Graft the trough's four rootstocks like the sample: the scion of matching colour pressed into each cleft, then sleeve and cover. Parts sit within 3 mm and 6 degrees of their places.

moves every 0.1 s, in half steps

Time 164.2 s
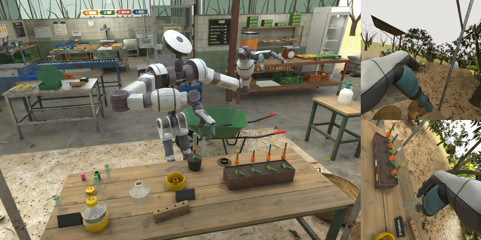C526 R533675548483595473582498443019t522538653i533576655m508578654e408621568 L661589652526556421410543501119t521514652i530370654m506370654e644662763

R605482504500462497500e569494479
R605478501500462497500
R603482502501464499500
R605478501500464497500
R603480502499464499500e576492489
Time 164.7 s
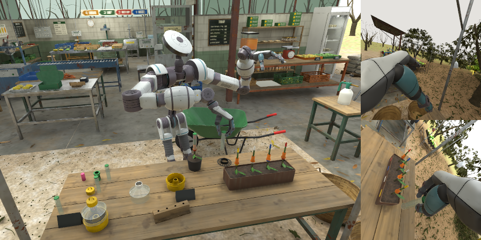C526 R564669548494595469597498476019t522538653i533576655m508578654e428620563 L661590651526556421410543501119t521514652i530370654m506370654e644662763

R598484502499464499500e574492493
R589482501500468497500t500510497i500494498e568492496
R569486500500476497500
R545494500500484497500
R521496500500492497500
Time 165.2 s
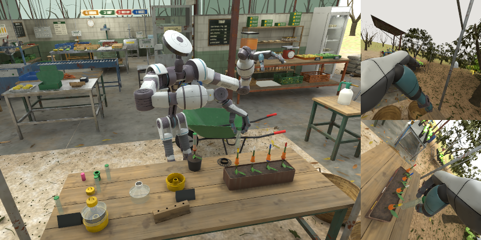C526 R585666549502595468600498501019t521537653i534576654m508578654e445618562 L662590651526556421410543501119t521514652i530370654m506370654e644662763

hold
R497500500500500500500
hold
R500502500
R498510504500500497500
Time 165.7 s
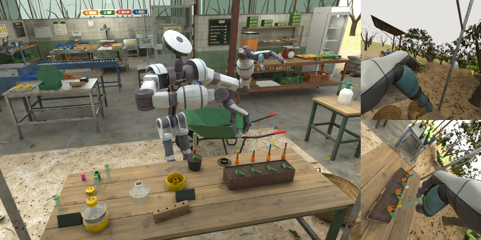C526 R586666549503595468600497502019t521537653i534575654m508578654e445618562 L661590652526556421410543501119t521514652i530370654m506370654e644662763

R497522505500500494500
R494540502
R497556500
R500568500e499530501
R501574501e500530503
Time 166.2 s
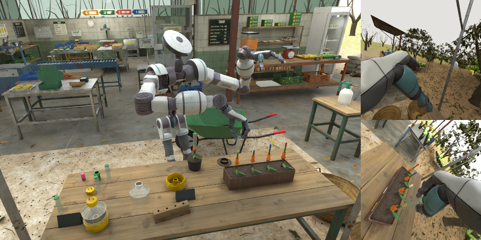C526 R585677549505595468600495502019t521537653i534575654m508578654e443625562 L661590651526556421410543501119t521514652i530370654m506370654e644662763

R501560501e500526503
R500546500e500522500
R500532500e500516500
R499528501
R500528500
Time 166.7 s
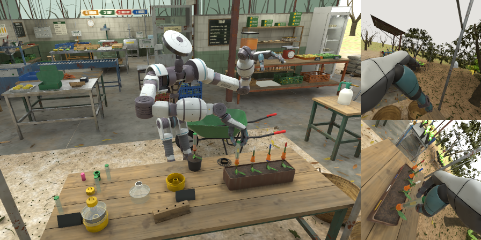C526 R586689549505595468600495502019t521537653i534575654m508578654e443630562 L661590651526556421410543501119t521514652i530370654m506370654e644662763

R500540500
R500538500
R500526500t501508499i499497499m500496499
R500514500t500503500i500499500m500499500
R500506500t500499500i500501500m500501500
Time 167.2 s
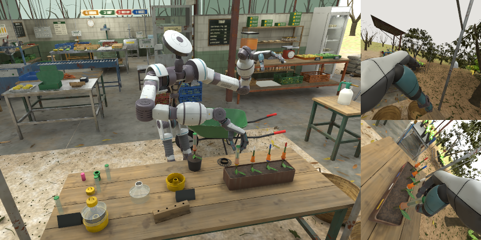C526 R586697549505595468600495502020t521537654i534576655m508578654e444635563 L661590651526556421410543501119t521514652i530370654m506370654e644662763

R500502500
Ri500501500m500501500
Rt500499500i500501500m500501500
R500500500t500497500i500503500m500503500
Rt500493500i500509500m500507500
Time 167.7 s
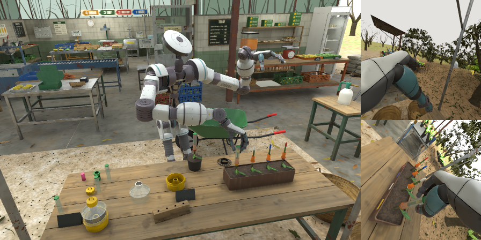C526 R586697549505595468600495502025t521534653i534579655m508581654e444635563 L661590651526556421410543501119t521514652i530370654m506370654e644662763

Rt500491500i500511500m500510500
Rt501494500m500507500
hold
Ri499502500m501501500
R500492500
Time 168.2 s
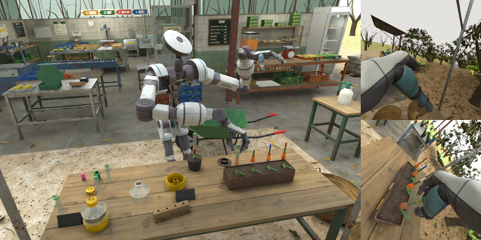C526 R585697549505595468600495502042t522527653i534589655m509589654e444635563 L661590651526556421410543501119t521514652i530370654m506370654e644662763

R500474500
R494450500
R482428500e480458496
R455430497500502500500e456456499
R420450494500506500500
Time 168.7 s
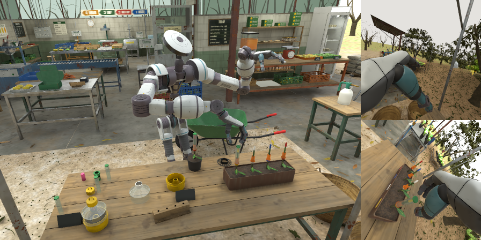C526 R581684549506594468600495502042t522527653i533589655m509589654e439627562 L662590652526556421410543501119t521514652i530370654m506370654e644662763

R396480491501508501500
R387500490501508501500
R389512492501508501500e395498520
R391520492500508503500e399498525
R391522492500508503500e400500529
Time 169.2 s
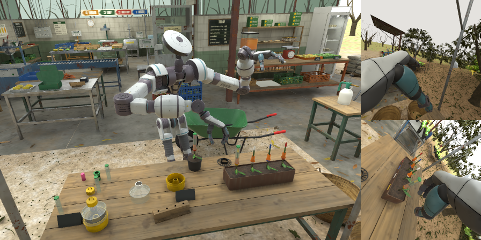C526 R550684547502594467600496494042t522527653i533589655m509589654e412626567 L661590651526556421410543501119t521514652i530370654m506370654e644662763

R391522492501508501500e400502535
R391522492501508501500e403500541
R391520492501508501500e404498545
R391520492501508501500e405496549
R391524492501508501500e409498554
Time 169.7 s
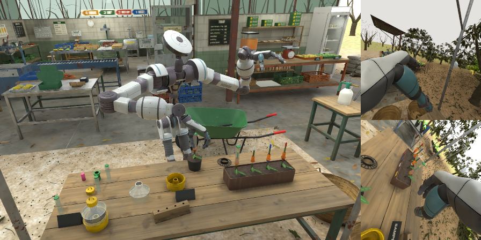C526 R521689545500595467599496487042t522527653i533589655m509589654e386626578 L661590651526556421410543501119t521514652i530370654m506370654e644662763

R393520491499508501500e410492558
R393522493500508503500
R390524493501508501500
R393518491501508501500
R391522492501508501500
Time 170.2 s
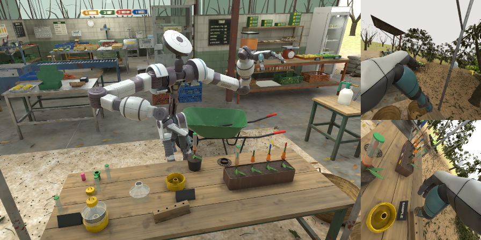C526 R495694543497594467598497480042t522527653i533589655m509589654e363624595 L661590651526556421410543501119t521514652i530370654m506370654e644662763

R393522493501508501500
R391520492499508501500
R391520492500508503500
R391522492501508501500
R393522491501508501500
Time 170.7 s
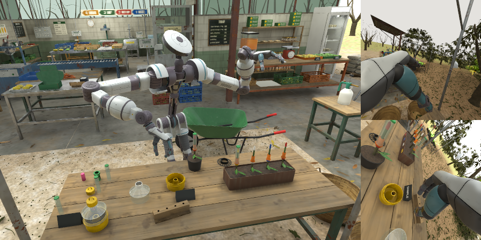C526 R466700541494594468596497474042t522527653i533589655m509589654e347620614 L661590652526556421410543501119t521514652i530370654m506370654e644662763

R391522492500508500500
R391520492500508500500e460484570
R391520492500508503500e463490570
R393520491500508503500
R391530495501508501500
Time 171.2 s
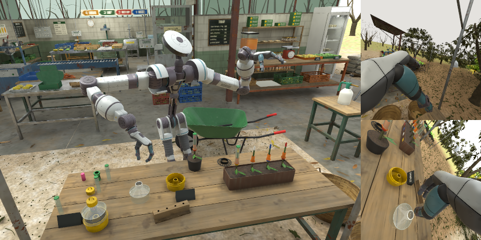C526 R434706539490594468594498466042t522527653i533589655m509589654e337616632 L661590651526556421410543501119t521514652i530370654m506370654e644663763

R393516488500510500500
R390526493501508501500e481484548
R391528492500506503500e485492543
R393528491499506501500e486494542
R394534492501508501500e488498537
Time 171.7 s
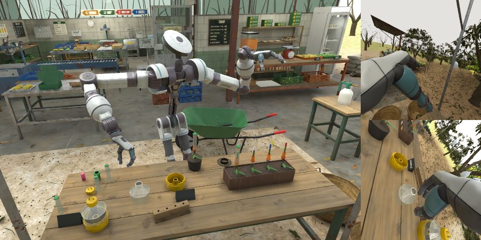C526 R405713537488594468592498460042t522527653i533589655m509589654e332612645 L661590652526556421410543501119t521514652i530370654m506370654e644662763

R394532492501508501500e491504532
R394530492500508500500e491512532
R394532492499508501500e491520532
R394530492499508501500
R394532492500508503500
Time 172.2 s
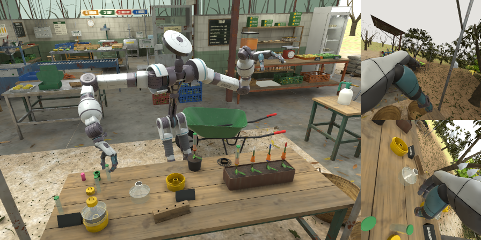C526 R377721535485594469588498453042t522527653i533589655m509589654e329616654 L661590652526556421410543501119t521514652i530370654m506370654e644662763

R400530492500506503500
R417526493501506501500
R439518495
R465510496499504501500
R486504499499502501500
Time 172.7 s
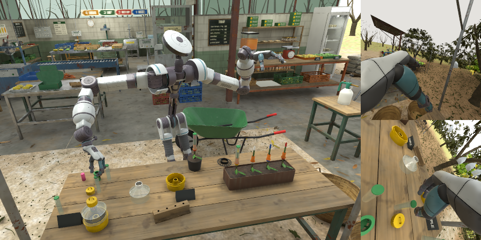C526 R360726534484594470586499450042t522527653i533589655m509589654e328622658 L661590651526556421410543501119t521514652i530370654m506370654e644662763

hold
hold
hold
hold
R499516499
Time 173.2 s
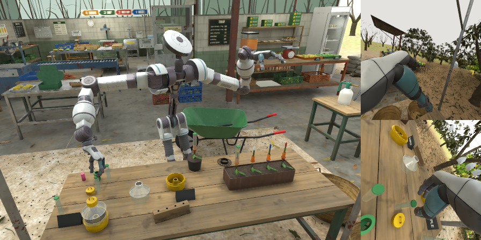C526 R360726534483594470587499450042t522527653i533589655m509589654e328622658 L661590651526556421410543501119t521514652i530370654m506370654e644662763

R499532499
R499546499
R499552501t500502500i500498500m500498500
R499546501t500506500i500495500m500495500
R500532500
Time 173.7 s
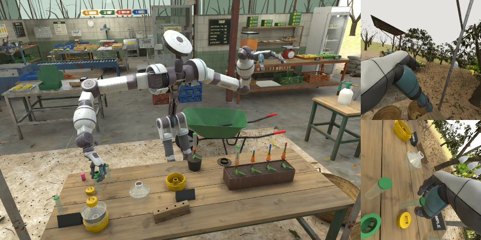C526 R360737534483594470587499450039t522529653i533588655m509587654e329627654 L661590651526556421410543501119t521514652i530370654m506370654e644662763

R500516500t500505500i500495500m500495500
Rt500504500i500495500m500495500
Rt500504500i500495500m500495500
Rt500504500i500495500m500495500
Rt499504500i500495500m500495500
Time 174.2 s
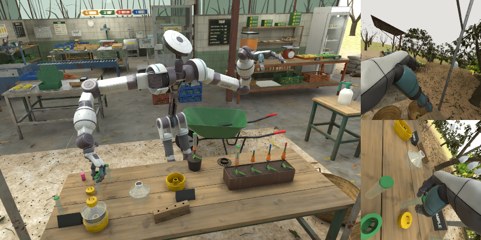C526 R360739534483594470587499450023t522536653i533580655m509579655e329628654 L661590652526556421410543501119t521514652i530370654m506370654e644662763

Rt499504500i500494500m500495500
Rt500499500i500500499m500495500
Rt501504499i500498499m500499499
R500498500t501509498i500497499m499498499
R501484501t501512497i499495499m499498498
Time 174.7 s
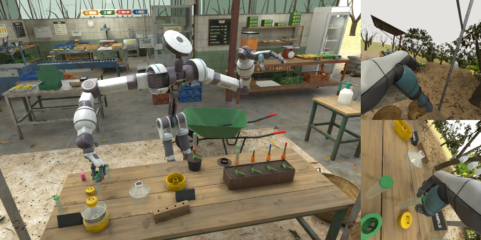C526 R360739534483594470587499450021t522536654i534578655m509577655e329628654 L661590651526556421410543501119t521514652i530370654m506370654e644662763

R507466502t500509498i499496499
R528446502500496500500i499495499
R554436503500492500500i499494499
R576434505500490500500m500496499
R589440507501488501500t501509498
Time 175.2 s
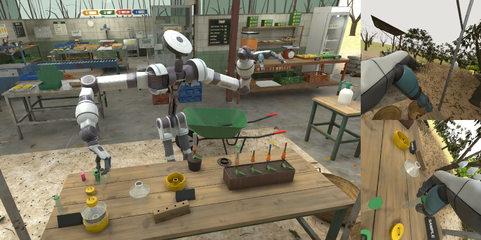C526 R373724535485594469589499455019t521537653i533578655m509577654e329620656 L661590652526556421410543501119t521514652i530370654m506370654e644662763

R594444507500488500500t501510498i499494498
R594444507501488499500
R593442509501486499500t501511497i499493498m500495498
R593442509501486499500
R593444509500488500500e504494483
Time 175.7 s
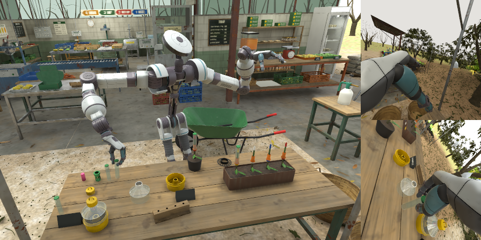C526 R398709537488594468594500466019t521538653i533577655m509576654e330613652 L661590651526556421410543501119t521514652i530370654m506370654e644662763

R594444507500488500500
R597446507499488499500
R599454509501488499500
R600458508501488499500
R603462508501484499500
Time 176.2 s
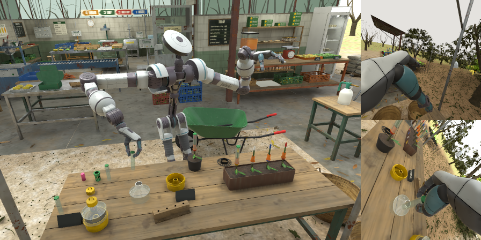C526 R424696539492594467597500476019t521538653i533577655m509576654e332612643 L661590652526556421410543501119t521514652i530370654m506370654e644662763

R606466508501484499500e519516446
R606470508499484499500e523518442
R606472508499484499500e526516439
R604474509500486500500e531518435
R606470508500486500500e534518430
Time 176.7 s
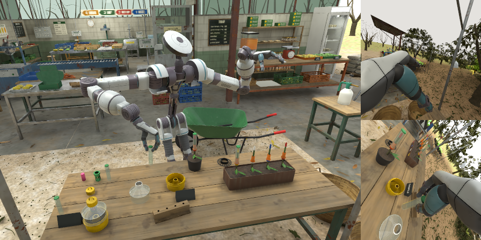C526 R449689541496594466599500489019t521538653i533577655m509576654e339616628 L661590651526556421410543501119t521514652i530370654m506370654e645662763

R606470508501486499500
R607466507500484497500
R604482512501484499500
R606472508499486499500
R607470507499486499500
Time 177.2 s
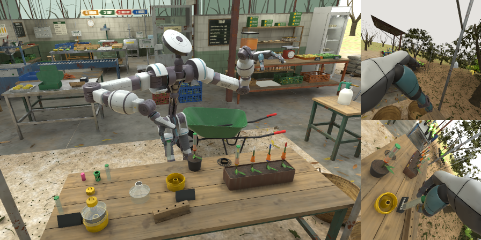C526 R480681543502594466600499503019t521538653i533577655m509576654e351620608 L661590651526556421410543501119t521514652i530370654m506370654e644662763

R607472509500486500500
R606472508500486500500
R606472508499486499500
R606472508500486497500
R606472508500484500500
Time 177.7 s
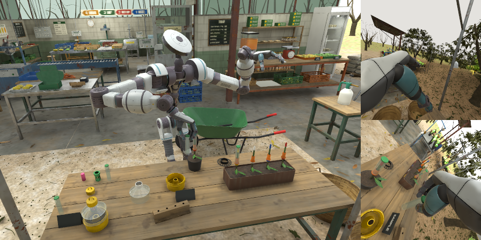C526 R509674545507594467599499516019t521538653i533577655m509576654e370622589 L661590651526556421410543501119t521514652i530370654m506370654e644662763

R606472508500484500500
R606470508499486499500m500496499
R606472508499486499500e590494445
R604472509500486500500
R606472511500486500500
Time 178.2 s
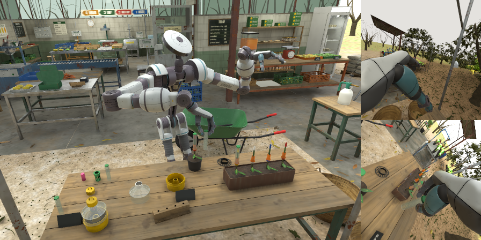C526 R534667547510594468596499528019t521538653i534577655m509576655e394622573 L661590651526556421410543501119t521514652i530370654m506370654e644662763

R606468508500486497500
R606472508500486497500e600490465
R606474508499486499500
R606470508499484499500
R606476508500482500500
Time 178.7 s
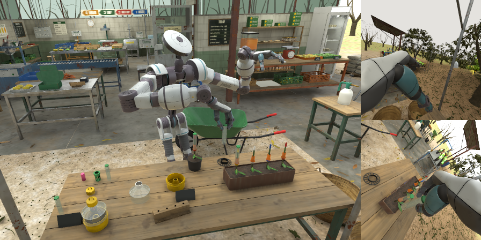C526 R565659549516594471590498543019t521538653i534577655m509576655e421621564 L661590651526556421410543501119t521514652i530370654m506370654e644662763

R607480507500482500500e610492483
R609488508499484499500e611492490
R609498508499488499500e608500495
R607512509499488499500e608508501
R604526509499488499500e606516505
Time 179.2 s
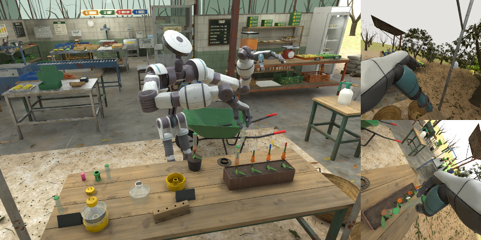C526 R591658551519594473585498553019t521538653i534577655m509576655e451620562 L661590652526556421410543501119t521514652i530370654m506370654e644662763

R600532508499488499500i499492497e600518510
R592534507499490499500e591520513
R569532506499492499500e570518513
R545520503499494499500
R520506498
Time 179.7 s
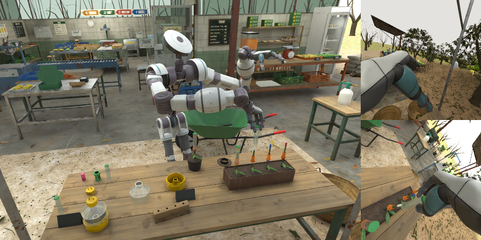C526 R613665553521594475579498561019t521537653i534577654m509576655e473624565 L662590651526556421410543501119t521514652i530370654m506370654e644662763

R503504500
hold
hold
R499506499504500499500
R499514499509500498500
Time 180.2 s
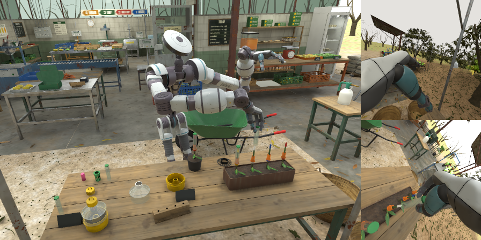C526 R613666553522595476579497561019t521537653i534577654m509576655e473625565 L661590652526556421410543501119t521514652i530370654m506370654e644662763

R497530500510500499500
R497544500t502511497
R500564500
R500574500e497534503
R500570500e497530503
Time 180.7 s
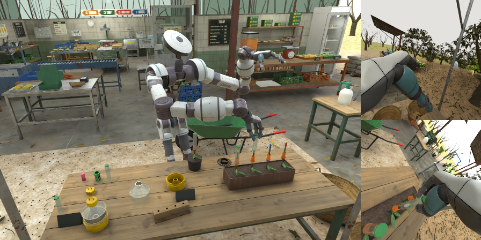C526 R613679553522595480579495561019t521537653i534577654m509576655e473634566 L661590651526556421410543501119t521514652i530370654m506370654e644662763

R500554500e497524503
R500538500e499520501
R499530501e500516503
R499534501e500518503
R500536500e501518504
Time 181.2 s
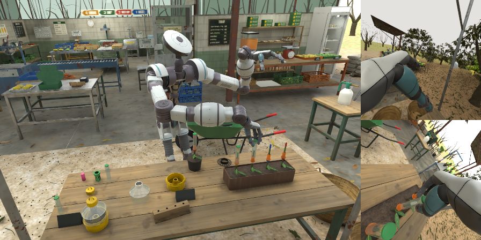C526 R613691553522595479579495561019t521537653i534577654m509576655e472639566 L661589652526556421410543501119t521514652i530370654m506370654e644662763

R500540500e501520504
R501530499t502508499i499494499m500497499e500514503
R500516500t501503500i500498500m500499500
Rt500499500i500501500m500501500
R500500500
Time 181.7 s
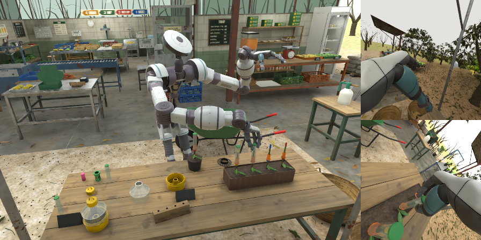C526 R613697553522595479579495561022t521536654i534578655m509577655e473642567 L661590651526556421410543501119t521514652i530370654m506370654e644662763

Rm500501500
Rt500499500i500501500m500501500
R500500500t500497500i500503500m500504500
Rt500493500i500508500m500510500
Rt500491500i500510500m500512500
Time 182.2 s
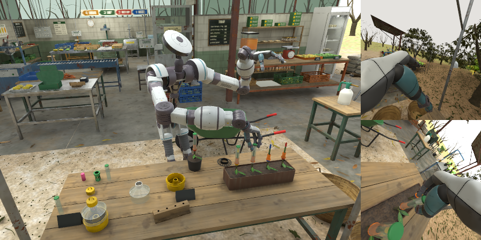C526 R613697553522595479579495561032t521531653i534583655m509584655e473642567 L661590651526556421410543501119t521514652i530370654m506370654e644662763

Rt500494500m500508500
hold
hold
R500490500
R500474500
R493448501
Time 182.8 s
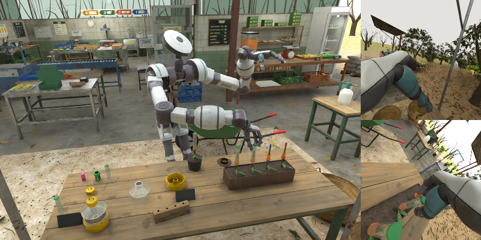C526 R613695553522595479579495561042t521527653i534589655m509589655e473641567 L661590651526556421410543501119t521514652i530370654m506370654e644662763

R483426502500502500500
R454428503500506500500e449458484
R420450504501512501500e413464480
R396472503501514501500e389476483
R388486503501514501500e383486488
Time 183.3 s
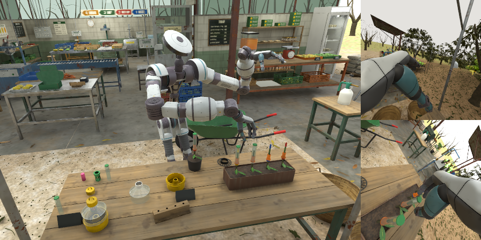C526 R598680554520595477584495555042t521527653i534589655m509589655e456633563 L661590652526556421410543501119t521514652i530370654m506370654e644662763

R391494503500514500500e384488496
R392506505501516501500e385492503
R393512506501518501500e388494509
R392516505501518501500e390496514
R392522505501516501500e391498519
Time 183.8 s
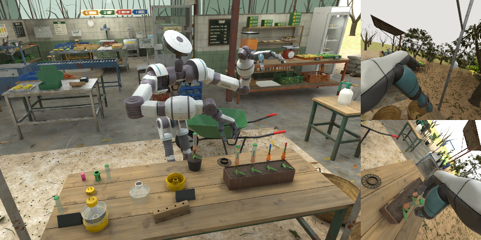C526 R569681555516595474591495541042t521527653i534589655m509589655e426630564 L661590652526556421410543501119t521514652i530370654m506370654e644662763

R392520505501514501500
R392520505501514501500
R394518503501516501500
R395518505500516503500
R393520506500516503500e402490544
